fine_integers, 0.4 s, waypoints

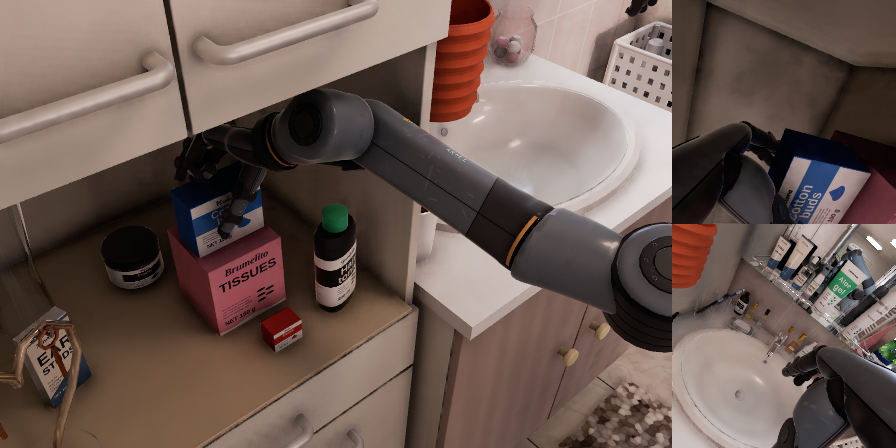R 476 54 338, 0 0 -100, 100 0 0, 96, tips 17 -13 122, 29 106 124, 6 107 125, -18 107 121. L 720 645 182, 23 53 -82, -97 9 -22, 86, tips 16 5 124, 28 -98 125, 6 -98 125, -13 -40 66. Camera 111 918 681, 60 -47 -64, -62 -78 -1
47571,5414,33792,-22210,-22205,5,9600,1682,-1268,12194,2905,10594,12350,560,10698,12462,-1797,10677,12109,72005,64456,18237,-17879,18286,3061,8647,1637,488,12390,2824,-9781,12522,560,-9836,12499,-1312,-4035,6638

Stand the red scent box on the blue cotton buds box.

47551,5431,33797,-22210,-22205,-4,9600,1682,-1267,12195,2905,10594,12351,560,10697,12462,-1797,10676,12109,72155,64505,20234,-16603,18235,49,8687,1648,490,12391,2791,-9779,12524,560,-9856,12498,-1320,-4035,6649
